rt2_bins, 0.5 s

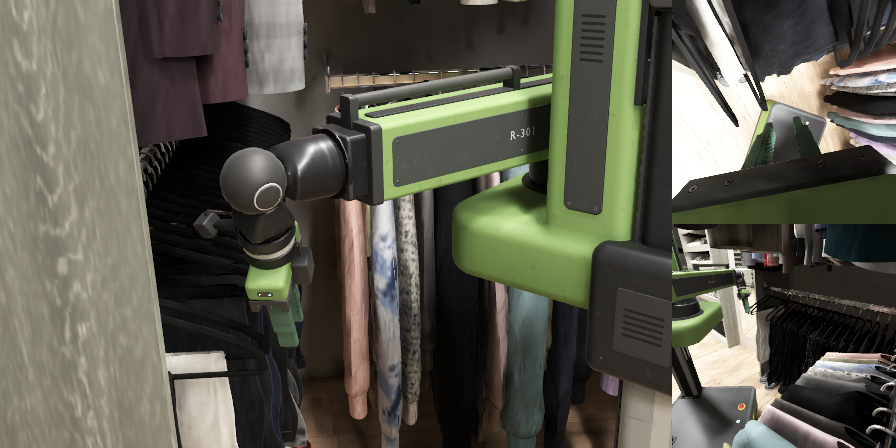R 230 422 831, 22 -35 -91, 52 -75 41, 30. Camera -500 1072 1331, 66 -67 -35, -73 -69 -5

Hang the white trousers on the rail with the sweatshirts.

0 143 141 123 144 128 135 186
